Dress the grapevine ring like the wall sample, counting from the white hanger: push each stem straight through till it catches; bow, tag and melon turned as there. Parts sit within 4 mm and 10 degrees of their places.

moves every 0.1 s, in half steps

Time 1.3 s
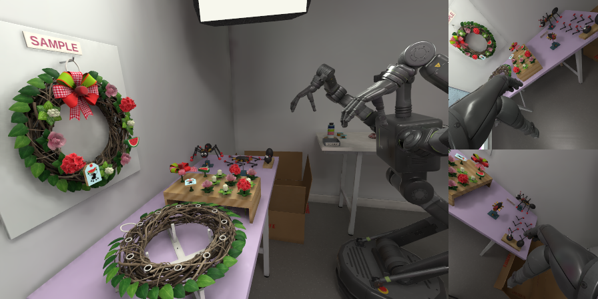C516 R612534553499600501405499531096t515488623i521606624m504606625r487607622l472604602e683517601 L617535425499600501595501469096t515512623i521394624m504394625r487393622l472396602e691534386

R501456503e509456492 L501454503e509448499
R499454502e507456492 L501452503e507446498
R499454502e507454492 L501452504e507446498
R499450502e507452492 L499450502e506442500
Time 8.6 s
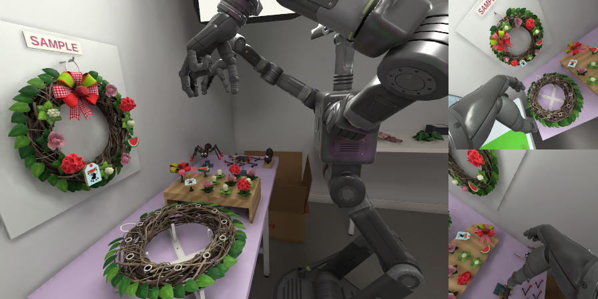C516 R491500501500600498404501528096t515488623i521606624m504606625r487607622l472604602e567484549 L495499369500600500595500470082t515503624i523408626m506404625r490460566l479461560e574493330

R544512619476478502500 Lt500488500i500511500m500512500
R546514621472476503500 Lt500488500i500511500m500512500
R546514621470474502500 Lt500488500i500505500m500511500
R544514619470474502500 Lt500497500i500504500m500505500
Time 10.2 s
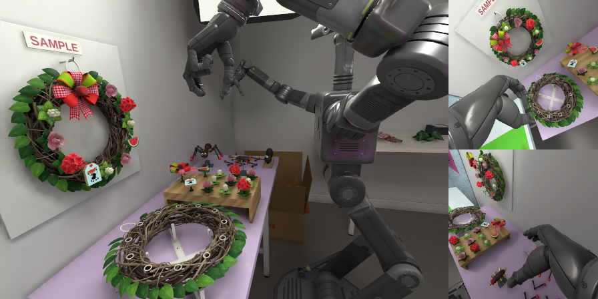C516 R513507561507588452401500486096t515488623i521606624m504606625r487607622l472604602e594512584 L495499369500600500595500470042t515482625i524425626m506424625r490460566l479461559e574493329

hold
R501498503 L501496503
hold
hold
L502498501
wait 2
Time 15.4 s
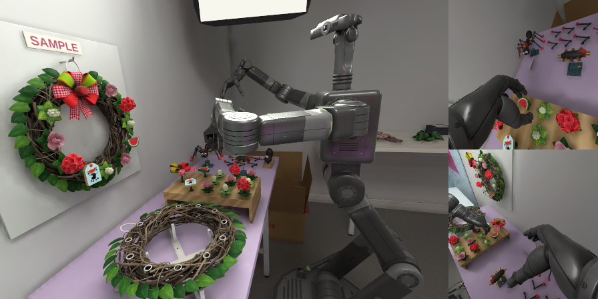C516 R513507562507588452401500486096t515488623i521606624m504606625r487607622l472604602e595511584 L489567484500600500547500411042t515482625i524425626m506424625r490460566l479461559e510527385

L501594496502500501500
L501592496
L501574496e504534495
L501548496
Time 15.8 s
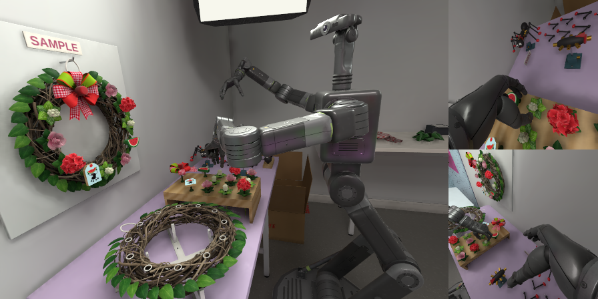C516 R512507562507588452401500486096t515488623i521606624m504606625r487607622l472604602e595511584 L489584484500600500547500411042t515482625i524425626m506424625r490460566l479461559e511537384

L501522498
hold
hold
hold
L501512496t500497500i500503500m500502501
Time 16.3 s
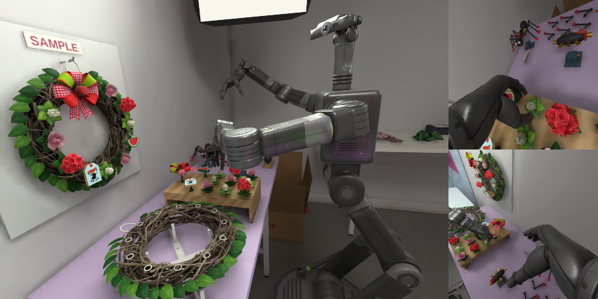C516 R513507562507588452401500486096t515488623i521606624m504606625r487607622l472604602e595511584 L489586484500600500547500411042t515482625i524425626m506424625r490460566l479461559e511538384

L501528496500502500500t500494500i500506500m500504501
L501540496i500506500m500505500
L501536498t500495500i500506500m500506500
L501524498t500496500i500506500m500506500
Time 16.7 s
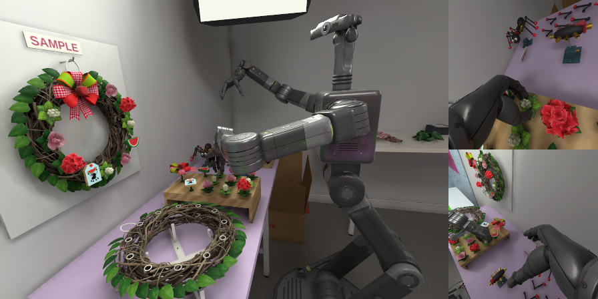C516 R512507562507588452401500486096t515488623i521606624m504606625r487607622l472604602e595511584 L489593484500600500546500411029t515475625i524432626m506431626r490460566l479461559e512541384

Lt500495500i500506500m500505500
Lt500495500i500506500m500506500
Lt500495500i500506500m500506500
Lt500495500i500506500m500506500
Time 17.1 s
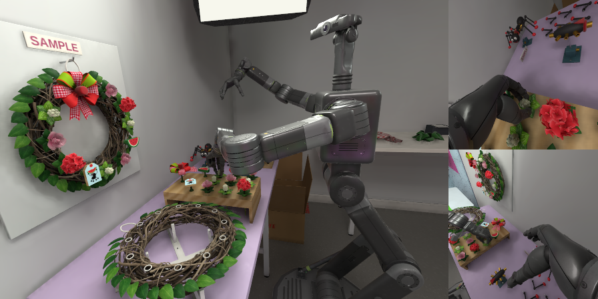C516 R513507562507588452401500486096t515488623i521606624m504606625r487607622l472604602e595511584 L489594484500600500546500411017t515470625i524439626m506438626r490460566l479461559e512542384

Lt500500499i500501500m500506500
Li500501499m500503499
Lt500493498i499505498r500500499
Lt500490499r500500497l501499498
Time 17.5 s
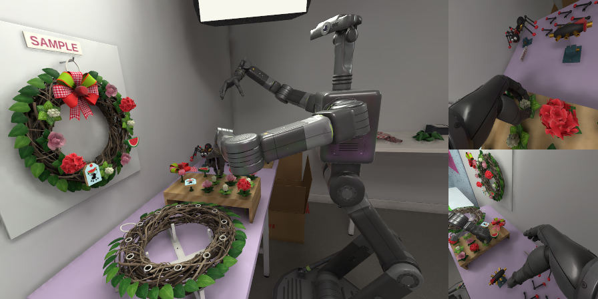C516 R512507562507588452401500486096t515488623i521606624m504606625r487607622l472604602e595511584 L489594484500600500546500411015t515470624i524441625m506441626r490460565l479461559e512542384

Lt500492499l501500497
Lm500502499r500500497
Lt501493498r500500497l500500498
hold
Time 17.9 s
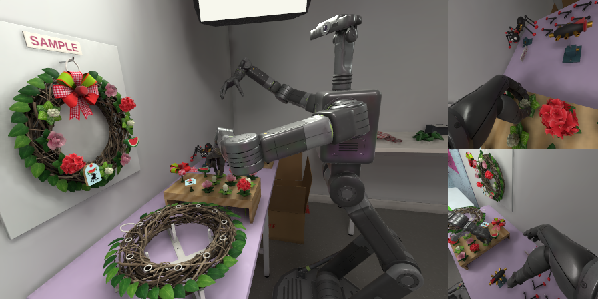C516 R512507562507588452401500486096t515488623i521606624m504606625r487607622l472604602e595511584 L489594484500600500546500411014t515469625i524440626m506440626r490460562l479461556e512542384

L501488496i499505499r500499498l500499499
L501470496
L501440498
L503408499
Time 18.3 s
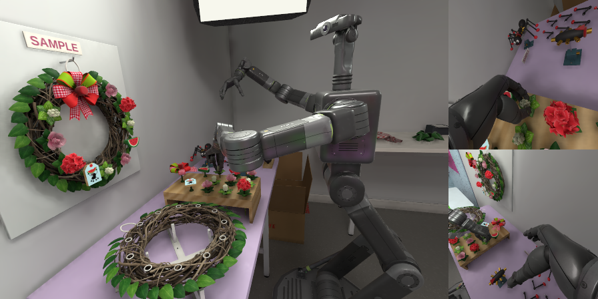C516 R512507562507588452401500486096t515488623i521606624m504606625r487607622l472604602e595511584 L488586484500600500546500411014t515469624i524441626m506440626r490459560l479460555e512540384

L501384498500498500500e493436502
L500374494500496500500m500503499l500499499
L486382478500494500500r500499499
L470402452498492499500
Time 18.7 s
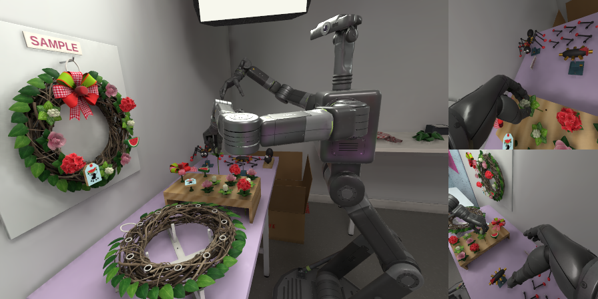C516 R513507562507588452401500486096t515488623i521606624m504606625r487607622l472604602e595511584 L487564482500600500548500412013t515469624i524441626m506441625r490458560l478459554e511528383

L448430423499488497500
L437458405501488498500l500500499
L430482396500488500500
L430492396500488500500e522500440
